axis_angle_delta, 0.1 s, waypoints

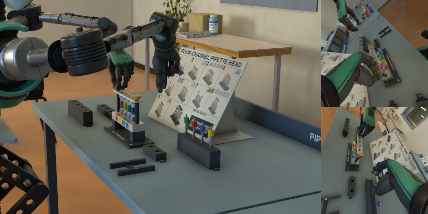R 485 -218 219, 0 1 -100, 51 86 1, 37, tips 15 20 125, 24 73 126, 6 72 125, -10 40 66, -21 39 59. L 466 83 165, 0 1 -100, -9 100 1, 15, tips 19 -33 123, 24 -63 124, 5 -63 124, -10 -40 61, -21 -40 56. Base. Camera -207 -1621 548, 43 87 -24, 90 -44 0

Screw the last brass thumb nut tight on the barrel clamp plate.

right position: -0.1 -0.1 0.0; thumb: 0.0 0.0 0.0; index: 0.0 0.0 0.0; middle: 0.0 0.0 0.0; ring: 0.0 0.0 0.0; little: 0.0 0.0 0.0
left position: 0.2 -0.1 0.0; rotation: 0.00 0.00 -1.00 8.2; gripper: 0.1; thumb: 0.0 -3.2 -1.5; index: -0.3 1.6 -0.5; middle: 0.1 1.7 -0.7; ring: 0.0 0.0 0.0; little: 0.0 0.0 -0.1
base: 0.0 0.0 0.0
